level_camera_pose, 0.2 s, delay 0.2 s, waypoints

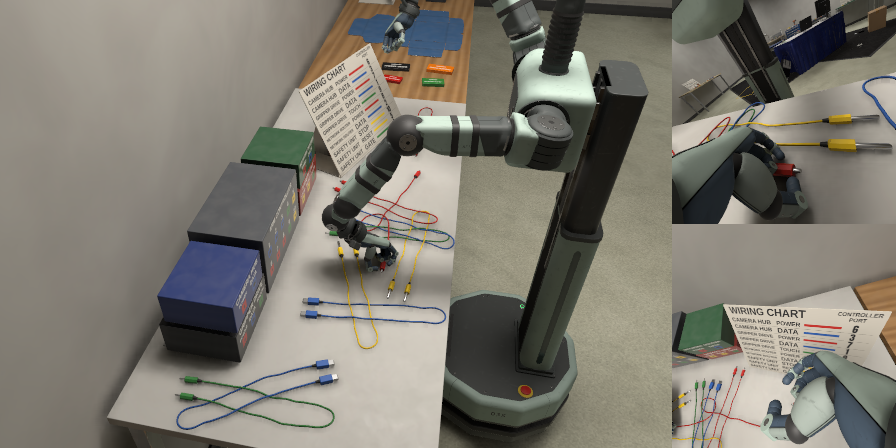R 167 719 1662, -8 53 -84, -56 68 48, 14, tips 14 20 91, 14 58 92, 5 37 62, -8 34 56. L 113 1064 1069, 18 92 -34, -89 1 -45, 16, tips 14 -19 91, 14 -59 91, 6 -37 62, -8 -34 55. Base. Camera 1867, -1 65 76, 100 1 0
R542680665492553416444568548014t500500500i500500500m500500500r500500500 L528766517518592466411501455016t500500500i500500500m500500500r500500500 B500500500

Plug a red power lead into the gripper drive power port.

R542680666492553416444568548015m500500501r500500499 L528759517518592466411501455014t500499500i500501500m500500501r500500501
